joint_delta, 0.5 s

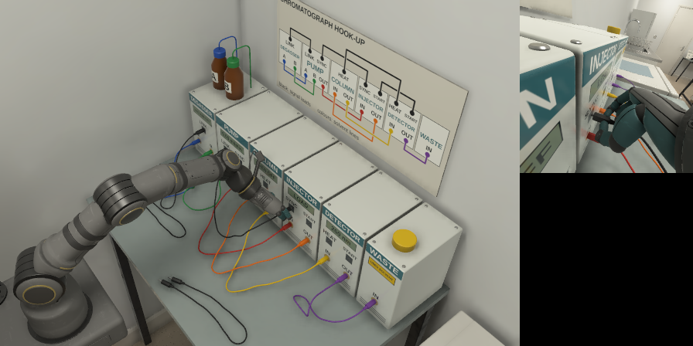R joints 24 45 34 79 99 -60 -35, 645 -125 118, 54 -4 -84, -7 -100 1, 2, tips 13 28 90, 16 47 91, 5 38 53. Torso joints 536. Base. Camera 20 -854 1163, 44 59 -68, 79 -61 -1

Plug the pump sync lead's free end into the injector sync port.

R489519499468500495486499t504519488i504482487m500500500 B500500500
